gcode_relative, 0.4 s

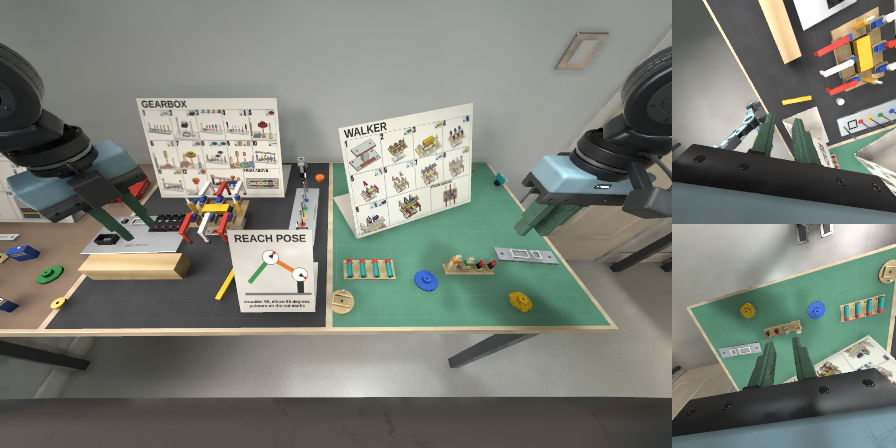R 432 -330 1020, 0 1 -100, 3 100 1, 24. L 431 327 1026, 0 -1 -100, 80 -60 1, 24. Base. Head 0 49. Camera 193 0 1305, 66 0 -76, 0 -100 0

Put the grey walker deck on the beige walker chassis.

T1 G91 G1 X3.0 Y-4.0 Z-3.0 A0.0 B0.0 C-2.5 S52.0
